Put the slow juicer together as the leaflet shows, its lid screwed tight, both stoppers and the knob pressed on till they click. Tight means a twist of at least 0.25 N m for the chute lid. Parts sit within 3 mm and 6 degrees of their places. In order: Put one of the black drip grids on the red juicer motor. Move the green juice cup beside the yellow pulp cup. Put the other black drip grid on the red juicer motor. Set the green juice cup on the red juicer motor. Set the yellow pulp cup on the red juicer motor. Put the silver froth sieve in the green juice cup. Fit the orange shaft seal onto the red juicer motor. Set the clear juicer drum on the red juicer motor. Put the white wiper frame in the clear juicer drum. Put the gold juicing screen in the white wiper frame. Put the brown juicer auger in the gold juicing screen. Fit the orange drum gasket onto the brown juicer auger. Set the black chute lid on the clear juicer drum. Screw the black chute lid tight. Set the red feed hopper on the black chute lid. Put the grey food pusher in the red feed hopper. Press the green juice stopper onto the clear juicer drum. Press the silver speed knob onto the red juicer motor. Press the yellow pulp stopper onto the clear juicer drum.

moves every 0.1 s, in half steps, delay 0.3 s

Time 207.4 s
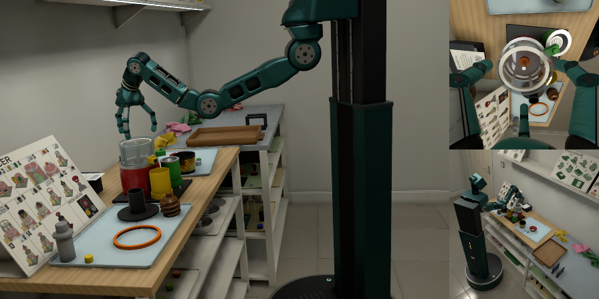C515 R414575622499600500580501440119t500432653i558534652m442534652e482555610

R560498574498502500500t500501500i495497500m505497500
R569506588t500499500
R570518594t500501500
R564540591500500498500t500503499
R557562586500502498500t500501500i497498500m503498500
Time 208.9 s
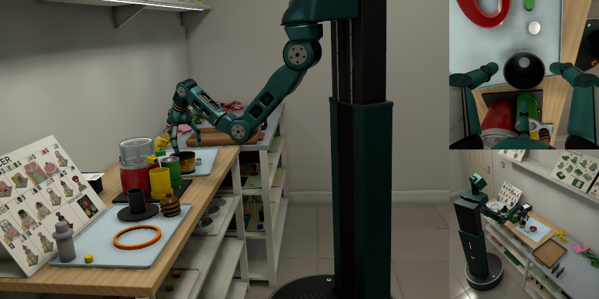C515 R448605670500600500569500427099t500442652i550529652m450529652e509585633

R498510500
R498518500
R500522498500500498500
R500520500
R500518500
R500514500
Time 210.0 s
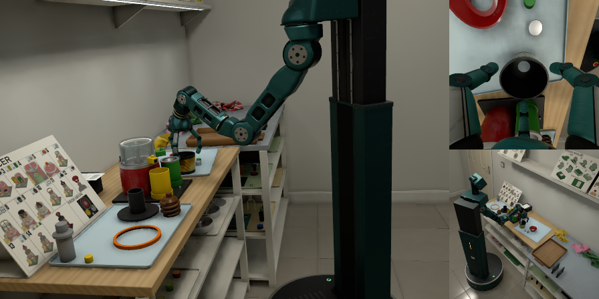C515 R448612670501600500569500427100t500442652i550529652m450529652e511587632

Rt500512500i490494500m510494500
Rt500512500i489494500m511494500
Rt500507500i490494500m511494500
Rt500502500i496498500m504498500
Rt500507499i491495499m509495499
Rt500511498i486492498m514492498
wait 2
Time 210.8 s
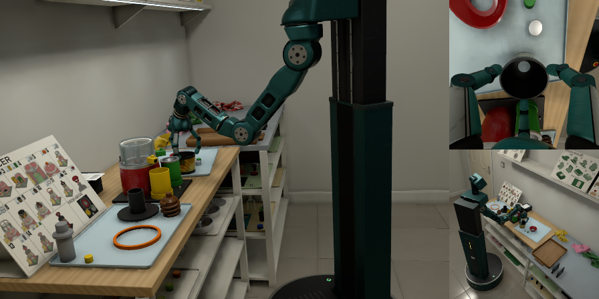C515 R448612670501600500569500427086t500449652i545526653m456525652e511587632

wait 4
R500500500
hold
R500498500
hold
R500498500t500507500i490494499m510494499
Rt500505500i491495499m508495499
Rt500505500i490494499m510494499
R500502500t500506499i489494498m511494498
Rt500507499i488493498m512493498
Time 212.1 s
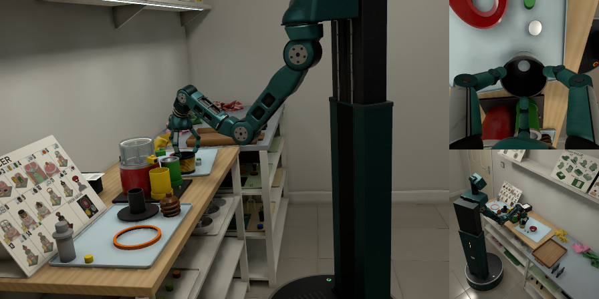C515 R448611670500600500569500427072t500457652i539523652m461522652e511587632

R500500500i487493497m513493497
R500498500
R500496500
R500492500
R498480500
R498462500
R493438493500502500500
R484418479500504500500
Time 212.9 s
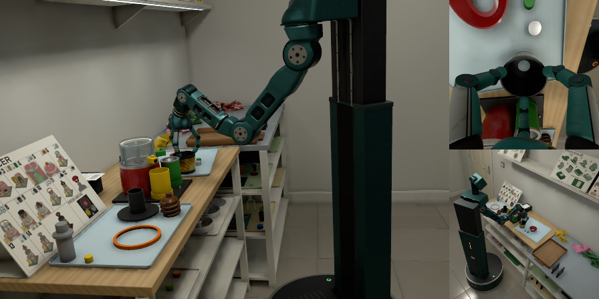C515 R448610670501600500569500427072t500457652i539523652m461522652e511586632

R470404464500504500500
R462398452500504500500
R457396445500506500500
R457396445
R457396445
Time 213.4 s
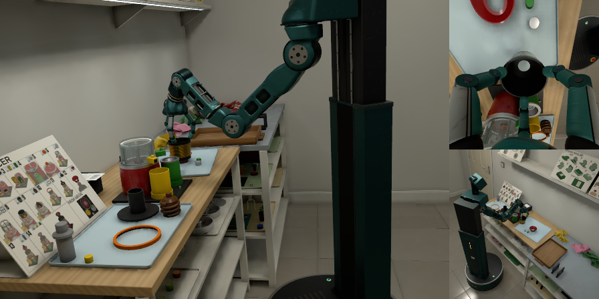C515 R445592666500600500567500426072t500457652i539523652m461522652e502578633

R456398441
R450416430
R442446416500496500500
R438472407500494500500
R438492405500494500500
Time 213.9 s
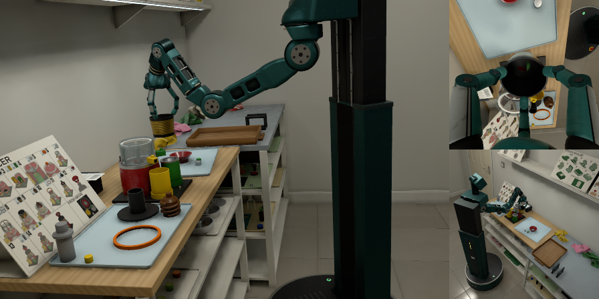C515 R433564651500600500565500424072t500457652i539523652m461522652e485557627

R446506417
R461514438500498502500
R474520463500498502500
R488528486
R498526498
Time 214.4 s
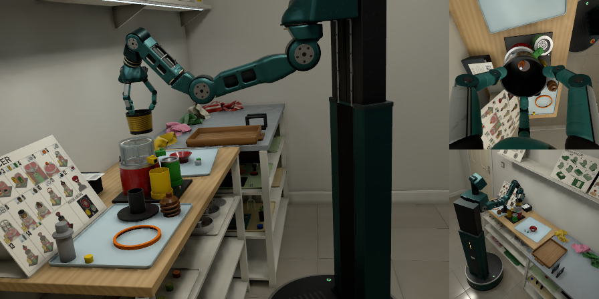C515 R417557627501600500568499427072t500457652i539523652m461522652e478542612

hold
hold
R500500500
hold
R502512502
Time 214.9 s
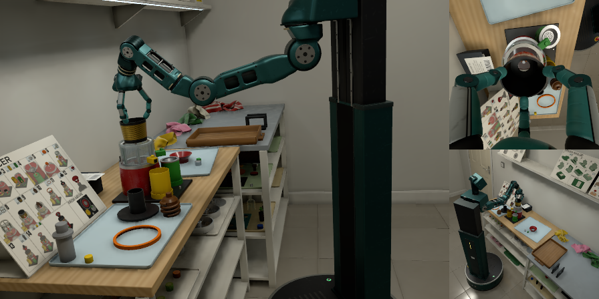C515 R413562622501600500569500427072t500457652i539523652m461522652e478544608

R502532502
R502548500
R500554500
R500552500
R502548500
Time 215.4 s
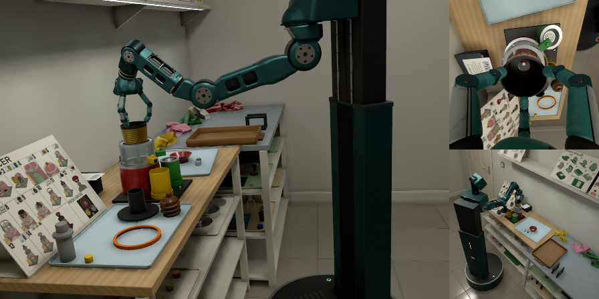C515 R413567623501600500569500427072t500457652i539523652m461522652e479547609

R500536500
R500516500
hold
hold
hold
